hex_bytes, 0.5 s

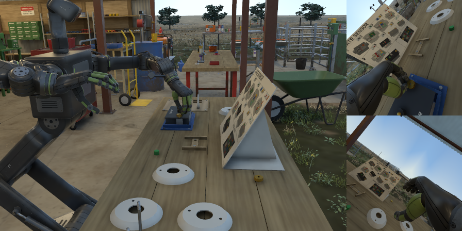R -203 216 893, 69 72 11, 71 -70 10, 70, tips 15 5 125, 21 89 126, 4 89 125, -12 90 122, -27 91 108. L 28 392 1352, 5 100 -5, -70 7 71, 1, tips 11 -42 122, 23 -58 124, 6 -58 124, -10 -42 59, -21 -41 53. Base. Camera 460, -1 29 96, 100 3 0

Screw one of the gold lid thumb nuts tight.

7FF7F97F78008008004778008008008008008008008008008008008008008008008068047FC800800800ACC8128C480D8007A98048007AA8098017F983180280D840800800800
